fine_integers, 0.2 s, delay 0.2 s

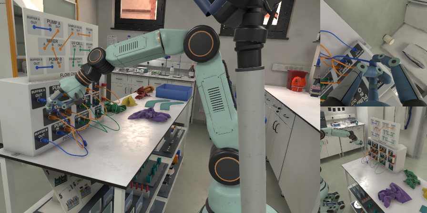R 588 73 225, 63 30 -72, 65 30 69, 12, tips 0 29 102, 6 2 145, -7 2 145. Base. Camera 25 657 455, 26 -93 -25, -95 -29 8
58806,7340,22451,13970,21858,8842,1207,0,2852,10191,579,174,14469,-729,193,14521,0,0,0

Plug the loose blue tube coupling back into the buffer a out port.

58066,9061,23546,14040,21950,8744,0,0,2844,10189,219,141,14340,-210,85,14305,11,2,2
